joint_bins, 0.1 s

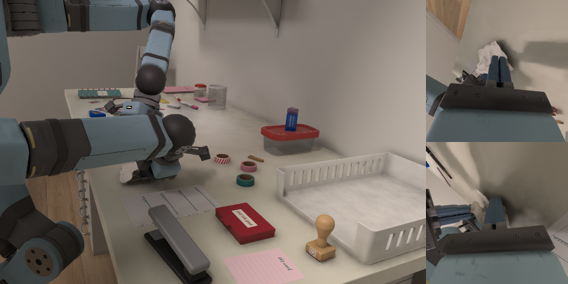R joints 67 -1 -84 63 -70 81 3, 532 161 16, -57 40 -72, 59 -42 -69, 0. L joints 97 52 -121 120 95 -40 45, 475 192 54, 2 -48 -88, 27 85 -46, 1. Torso joints 166. Camera 905 -485 341, -31 90 -32, 94 34 6

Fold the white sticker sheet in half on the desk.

128 128 128 128 128 128 128 1 120 130 135 120 150 124 105 0 128
